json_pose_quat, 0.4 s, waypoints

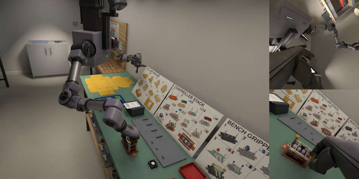R 504 -490 88, -1 -1 -100, 75 66 -1, 16, tips 15 32 124, 22 62 125, 5 62 125, -11 40 63, -27 38 57. L 358 107 349, 74 -64 18, 65 65 -39, 96, tips 15 12 123, 26 -105 124, 5 -106 125, -16 -106 122, -40 -102 103. Base. Camera 694 -1106 727, -26 86 -44, 95 32 7
{"right": {"position": [0.504, -0.490, 0.088], "rotation": [0.000, -0.413, -0.911, 0.007], "gripper": 0.016, "thumb": [0.015, 0.032, 0.124], "index": [0.022, 0.062, 0.125], "middle": [0.005, 0.062, 0.125], "ring": [-0.011, 0.040, 0.063], "little": [-0.027, 0.038, 0.057]}, "left": {"position": [0.358, 0.107, 0.349], "rotation": [0.652, 0.097, 0.632, -0.408], "gripper": 0.096, "thumb": [0.015, 0.012, 0.123], "index": [0.026, -0.105, 0.124], "middle": [0.005, -0.106, 0.125], "ring": [-0.016, -0.106, 0.122], "little": [-0.040, -0.102, 0.103]}, "base": [0.000, 0.000, 0.000]}

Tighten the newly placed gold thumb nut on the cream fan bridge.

{"right": {"position": [0.505, -0.490, 0.090], "rotation": [0.001, -0.067, -0.998, 0.001], "gripper": 0.011, "thumb": [0.015, 0.035, 0.124], "index": [0.022, 0.063, 0.125], "middle": [0.005, 0.060, 0.125], "ring": [-0.011, 0.040, 0.065], "little": [-0.027, 0.037, 0.059]}, "left": {"position": [0.359, 0.107, 0.349]}}
